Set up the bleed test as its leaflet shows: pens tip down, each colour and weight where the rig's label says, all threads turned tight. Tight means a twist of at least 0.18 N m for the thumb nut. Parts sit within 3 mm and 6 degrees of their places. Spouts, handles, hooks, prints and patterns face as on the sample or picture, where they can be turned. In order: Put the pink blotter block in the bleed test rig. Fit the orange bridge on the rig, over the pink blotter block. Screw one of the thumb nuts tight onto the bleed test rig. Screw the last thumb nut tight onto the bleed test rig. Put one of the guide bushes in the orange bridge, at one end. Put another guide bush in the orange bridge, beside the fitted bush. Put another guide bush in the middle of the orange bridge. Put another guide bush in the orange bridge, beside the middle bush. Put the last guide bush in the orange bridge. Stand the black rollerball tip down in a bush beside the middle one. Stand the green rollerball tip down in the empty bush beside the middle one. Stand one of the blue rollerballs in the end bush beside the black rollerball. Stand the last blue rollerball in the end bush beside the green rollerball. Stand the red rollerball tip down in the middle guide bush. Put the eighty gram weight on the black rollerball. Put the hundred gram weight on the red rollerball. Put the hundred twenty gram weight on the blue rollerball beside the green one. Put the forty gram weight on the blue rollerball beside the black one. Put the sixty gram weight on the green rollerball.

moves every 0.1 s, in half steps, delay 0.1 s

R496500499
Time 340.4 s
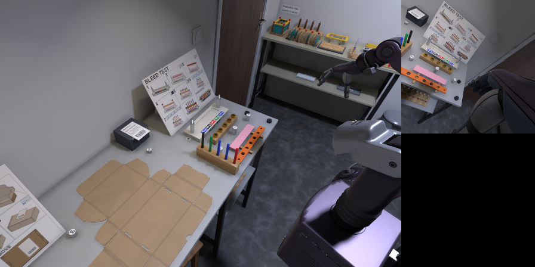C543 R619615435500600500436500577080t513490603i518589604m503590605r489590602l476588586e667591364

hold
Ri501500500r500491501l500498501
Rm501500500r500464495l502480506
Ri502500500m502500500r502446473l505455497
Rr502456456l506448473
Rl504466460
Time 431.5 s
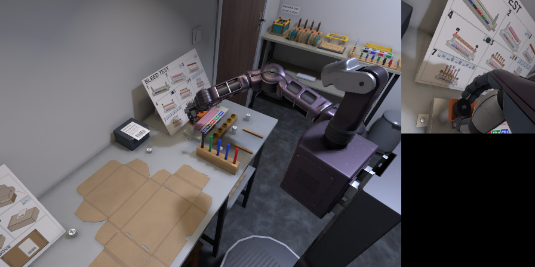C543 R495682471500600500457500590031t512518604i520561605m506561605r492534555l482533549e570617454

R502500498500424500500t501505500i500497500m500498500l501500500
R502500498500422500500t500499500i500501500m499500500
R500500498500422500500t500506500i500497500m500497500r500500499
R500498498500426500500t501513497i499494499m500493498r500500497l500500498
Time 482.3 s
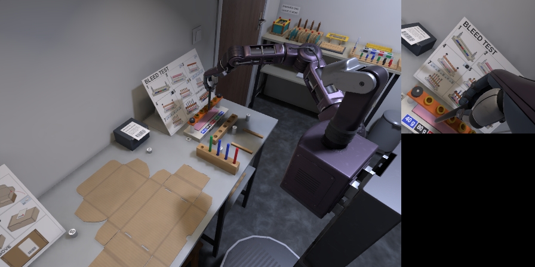C543 R514648482500600500417500555004t513530605i520547605m505546605r492535550l482534545e601601465

R461506521
R457512524
R468524518
R486538508e486514499
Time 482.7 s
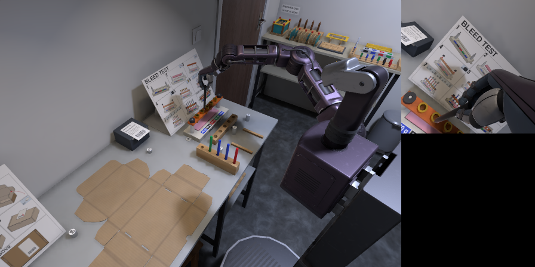C543 R507649487501600499417501555004t513530605i520547605m505546605r492535550l482534545e593604464

R500552500
R503558496
R501566496498500502500
R501568496t499506498
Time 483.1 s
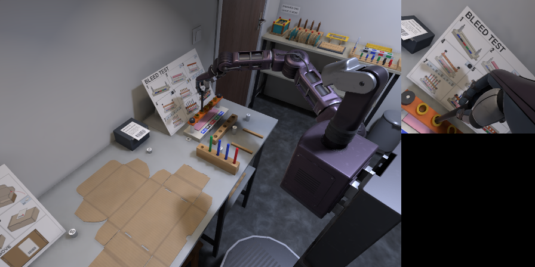C543 R506659488501600500417501555004t513530605i520547605m505546605r492535550l482534545e591608465

R500552498
R500532498t499505499i500499500m500496499
Rt500502500m500499500
R499502496t500499500i500501500m500501500
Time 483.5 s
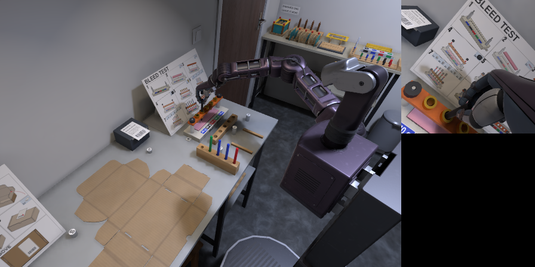C543 R506670488500600498417501555004t513530604i520547605m505546605r492535550l482534545e591613466

Rt500497500i500504500m500503500
Rt500495500i500506500m500505500
Rt500493499i500508500m500509499r500499502l500500501
Rt500496499i500505500m500507499r500499504l500499502
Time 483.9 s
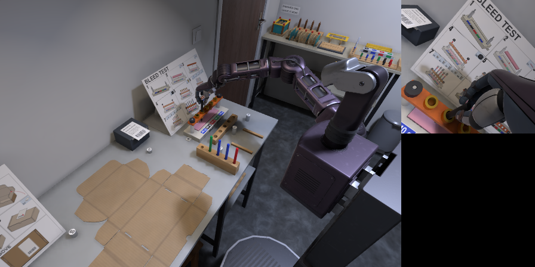C543 R506670488500600498417501555010t513527605i520550605m505549606r492535550l482534545e591614466

Rt500498500m500504500l500498503
Ri500501500r500499503
Rr500500502l500500501
Rl500500501
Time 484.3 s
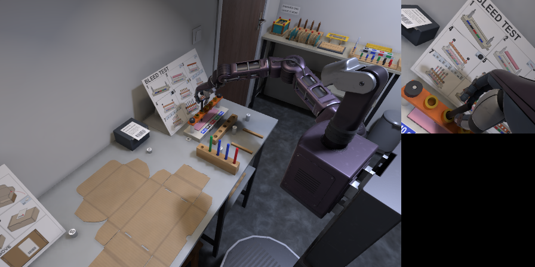C543 R506670488500600498417501555020t513523605i520555605m505556606r492534555l482532548e591614466

Rr500500501
Rl500500501
hold
R501492496
R501480496
R501466494
R502452490
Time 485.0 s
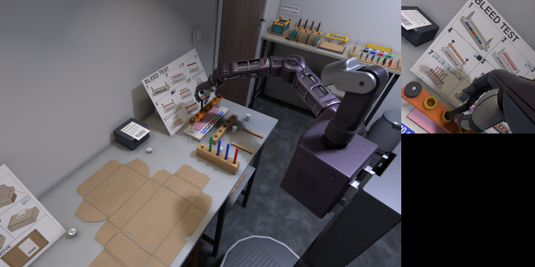C543 R506668488500600499417501555020t513523605i520555605m505556606r492534555l482533549e591613466

R503456472
R508476447
R513498421
R517508401
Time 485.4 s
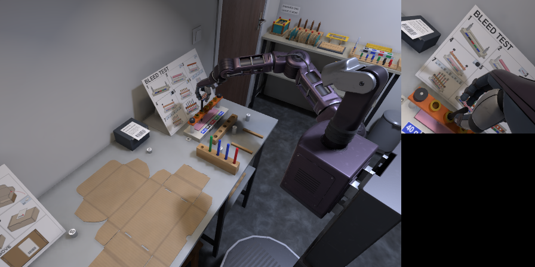C543 R507661481500600499417501555020t513523605i520555605m505556606r492534555l482533549e593608465

R517510391
R518512387e496470487
R518510387502500500500
R518510387
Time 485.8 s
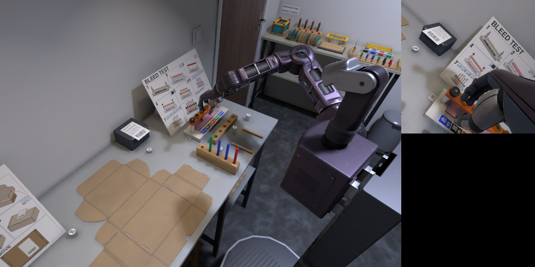C543 R511664460500600499417500555020t513523605i520555605m505556606r492534555l482533549e594602464

R519510392
R517510401
R513508419
R507506442
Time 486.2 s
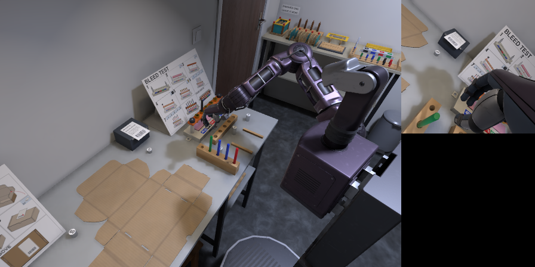C543 R514666439500600500417500555020t513523605i520555605m505556606r492534555l482533549e590599460

R504502468
hold
R501500496
hold
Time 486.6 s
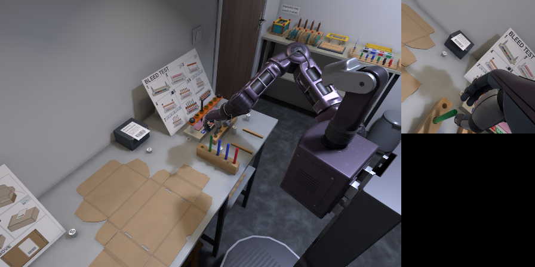C543 R515666434500600500417500555020t513523605i520555605m505556606r492534555l482533549e586598459

hold
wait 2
R499508496
R499518496
R499534496
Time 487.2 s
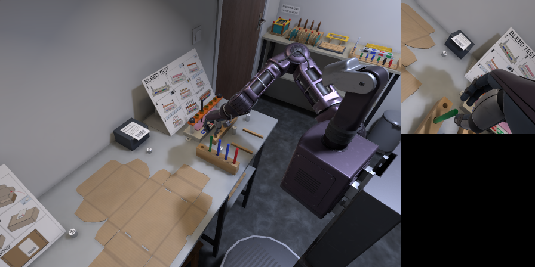C543 R515667433500600500417500555020t513523605i520555605m505556606r492534555l482533549e586598459

R499542496t500506500i500496501m500494500
R501540496
R500528498t500506500i500495500m500494500
R500514498t500505500i500493500m500494500
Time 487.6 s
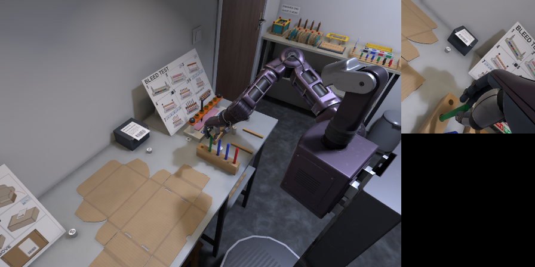C543 R515675433500600500417500555011t513527605i520552606m505551606r492534555l482533549e584603460

Rt500505500i500493500m500494500
Rt500505500i500494500m500494500
Rt500503499i500497499m500498499
Rt500508497i499497498m500497498r500500499l501500499
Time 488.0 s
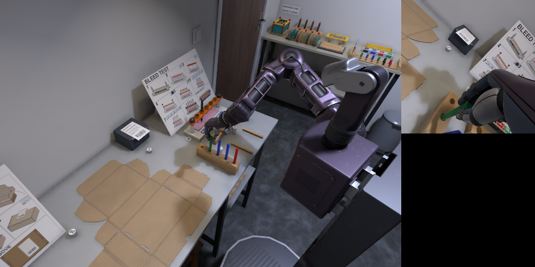C543 R515676433500600500417500555004t513529606i520547606m505546607r492534555l482533549e583604460

Rr500500497l501501498
Rt501510497i499495499m500495498
Rt501509498l500500498
Rr500500498l500500498
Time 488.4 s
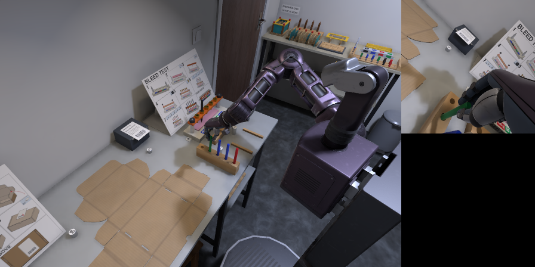C543 R515676433500600500417500555003t513531605i520547606m506547606r492534553l482533548e583604460

hold
hold
Rr500501498l500501499
hold
R498502498
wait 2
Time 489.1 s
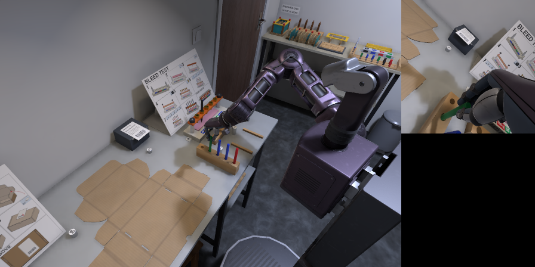C543 R515676433500600500417500555003t513530605i521546606m506546606r492535550l482534545e583604460

hold
R500488498
R500472498
R498442498e514458489
R498418498
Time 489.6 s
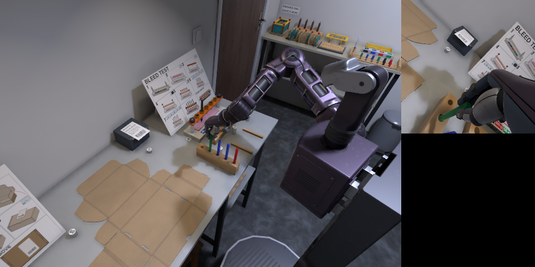C543 R515673434500600500417500555003t513530605i521546606m506547606r492535550l482534545e584603460

R500402502
R504404513
R508430542500502498500
R512456574500506498500
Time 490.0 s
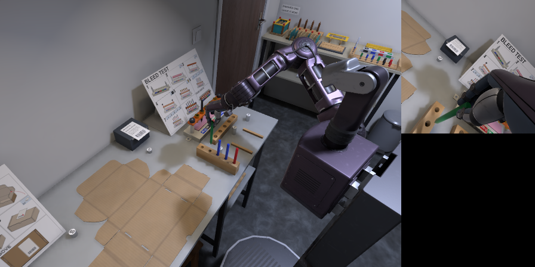C543 R515654436500600500417500555003t513530605i521546606m506547606r492535550l482534545e590593457

R514478596500508500500
R516484607500508500500
R517488611500508500500e545516521
R517488611502508500500
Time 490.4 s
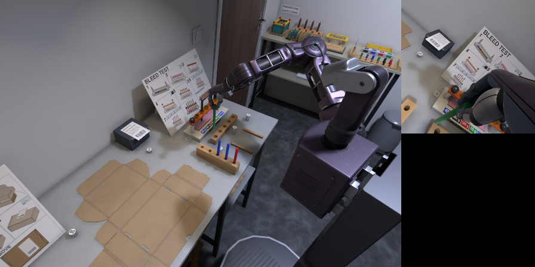C543 R519649456501600499420501560003t513530605i521546606m506546606r492535550l482534545e600594462

R516486609502510500500
R516488609502510500500t502509497i498495498
R516486609500508500500
R516488607500508500500
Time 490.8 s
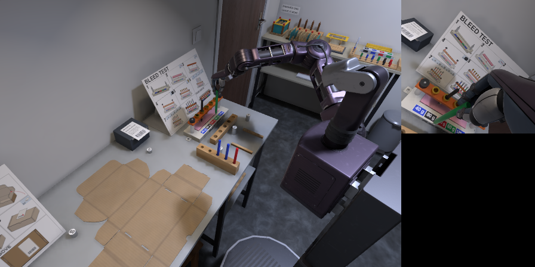C543 R522647479500600499424501565003t513531605i520546606m506546606r492535550l482534545e607597465

R516488599502508500500
R513494582502508498500
R508504552
R503514525
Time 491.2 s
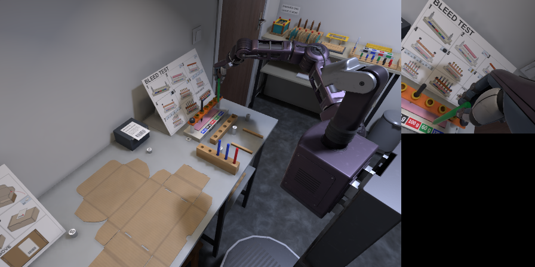C543 R525645498501600499427501569003t514531605i520547606m506546606r492535550l482534545e608602467

R501512506
hold
hold
hold
hold
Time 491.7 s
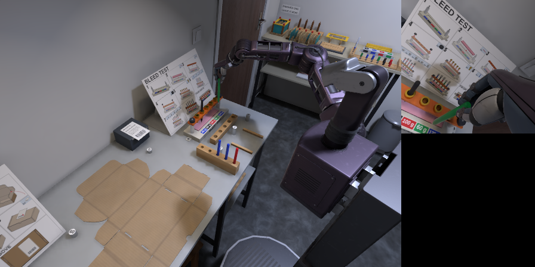C543 R525647500501600500427501569003t514531605i520547606m506546606r492535550l482534545e608603468

hold
R499498496
hold
hold
R499498496
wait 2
R491498504502500502500
R479500512505500505500t500509497m499497498
R467504522507500507500
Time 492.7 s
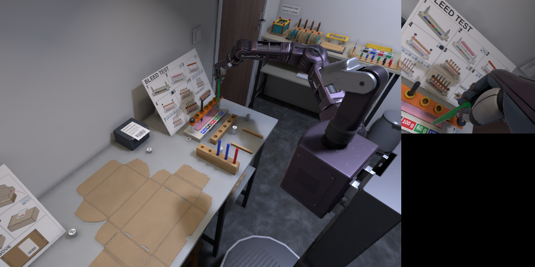C543 R525647500500600500427500569003t514531605i520547606m506546606r492535550l482534545e607603468

R463510525506500509500
R472524517505500507500
R487540506e491514502
R498552500
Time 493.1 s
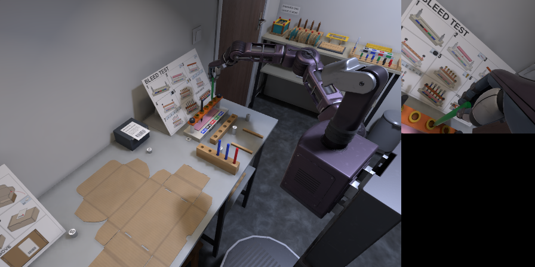C543 R518650505495600503427494568003t513531605i520547606m505546605r492535550l482534545e602607468

R501558496500500502500
R503566496
R502566498498500502500
R500550498
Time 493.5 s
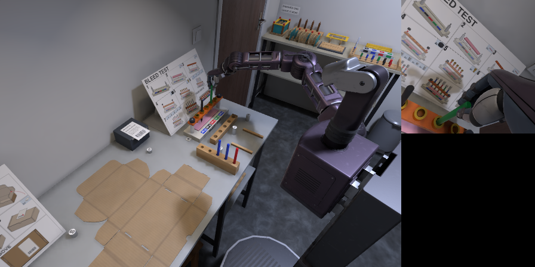C543 R518662506495600504427494569003t513531605i520547606m505546605r492535550l482534545e602611469

R501530496t500506498i499495498m500498499
R499512496t500502500i500498500m500499500
Rt500499500i500501500m500501500
Rt500497500i500503500m500503500
